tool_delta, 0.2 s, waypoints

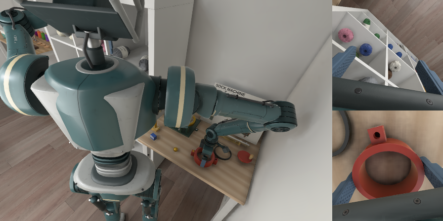R 264 773 517, 1 100 -1, -39 0 -92, 110. L -336 344 873, 0 100 0, -100 0 6, 110. Base. Camera 801, 4 65 76, 100 -6 0

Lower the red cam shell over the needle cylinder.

R500500500500500500460 L500500500
